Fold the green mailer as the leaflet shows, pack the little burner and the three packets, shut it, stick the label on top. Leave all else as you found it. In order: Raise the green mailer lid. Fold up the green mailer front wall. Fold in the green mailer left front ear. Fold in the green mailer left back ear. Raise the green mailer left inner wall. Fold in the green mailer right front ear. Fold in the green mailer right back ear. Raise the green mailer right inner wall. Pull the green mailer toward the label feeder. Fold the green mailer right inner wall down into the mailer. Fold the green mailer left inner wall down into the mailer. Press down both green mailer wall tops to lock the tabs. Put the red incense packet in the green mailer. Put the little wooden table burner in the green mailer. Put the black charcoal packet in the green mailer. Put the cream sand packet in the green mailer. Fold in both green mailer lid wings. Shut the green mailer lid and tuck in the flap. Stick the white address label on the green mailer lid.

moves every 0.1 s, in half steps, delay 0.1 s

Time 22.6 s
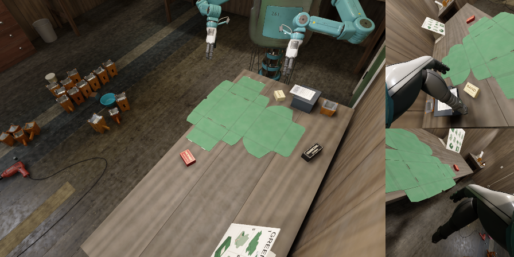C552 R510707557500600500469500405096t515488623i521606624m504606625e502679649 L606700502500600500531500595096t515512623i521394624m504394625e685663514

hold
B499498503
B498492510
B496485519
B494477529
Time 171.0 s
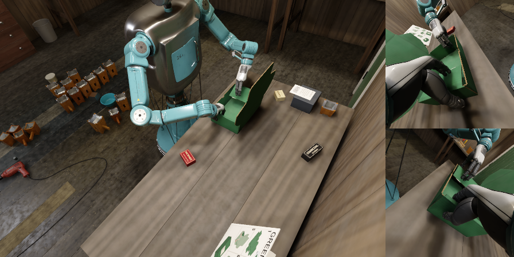C552 R511738450505600505566493574004t516540622i522558624m505560623e425693421 L546730498499600497535504594079t515499625i521406626m504404625e538709584

L508504483502524500500t501475497i499518499m500511500
L507504485500522500500t499510499i500497498m500502500
L502504490500514500500t499515499i500492499m500499500
Lt498516499i501489499
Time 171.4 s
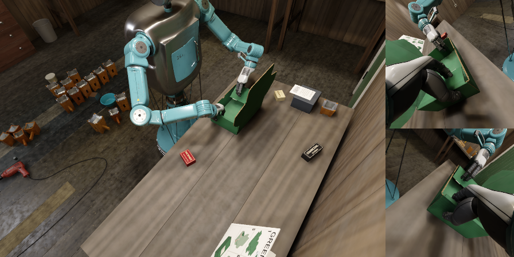C552 R511738450505600505567493574004t517539623i523557624m505559623e425693421 L548731495498600498551503586050t516483625i521421626m504415625e541707578

Lt499507500i500495500
L500500500t500501500i500499500
Lt500497500i500502500
Lt501496500i500504500m500502500
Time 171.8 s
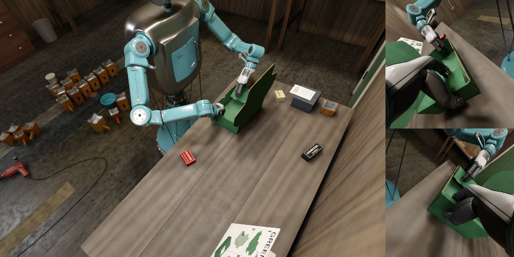C552 R511738450505600505567493574004t517539623i523557624m505559623e425693421 L548731494498600498553503585070t515496624i521411625m504412625e541707577

L500504498505502497500t501496500
L501508496508504493500t501488500i500508500m500505500
L501510496510504494500t501478498i500514499m500509499
L500510498510504494500t501476497i500516499m500510499
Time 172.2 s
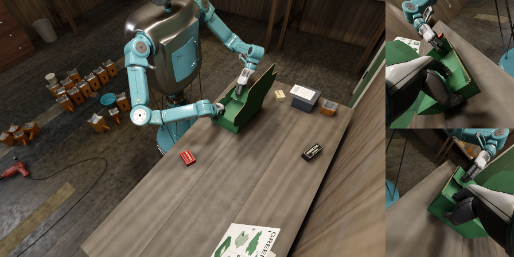C552 R511738450505600505567493574004t517539623i523557624m505559623e425693421 L548733494502600502555497584054t516487624i521420625m504416625e542706575

Rt501521490i497483492m500494497 L500510500510502494500t502471494i499517497m500512498
L498510498510500494500t501479496i500510498m500507499
L498510498509500496500i500509499m500508500
L497512497507500495500t500490499i500503500m500503501
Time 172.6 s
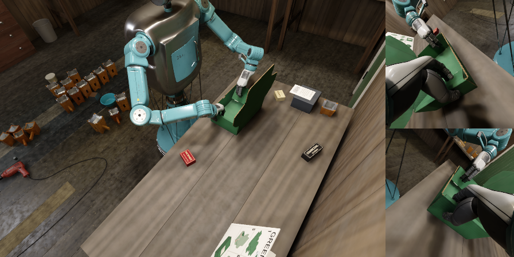C552 R511738450504600505567493574004t516539623i521557624m504558622e425693421 L549734495506599509555489583035t516479623i521431624m504426623e543705573

L498514500505500495500t500498500i500499500m500499500
L498512502505500497500t499502501i500494501m500498501
L500512502504498499500i500492502m500498502
L503510505504498499500t500497500i500498501m500499501
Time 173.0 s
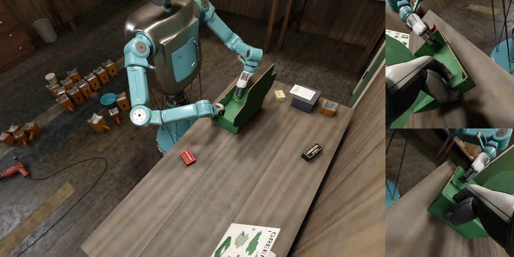C552 R511738450505600505567493574004t516539622i521557624m504558622e425693421 L549735495509599513555484582038t515480624i521429624m504426624e544705572

L503508505t501490499i500505500m500502500
L503508505502500498500t501493499i500505499m500501499
L503508505502498498500t501493499i500504499m500503499
L503508505t500493499i500504500m500503500
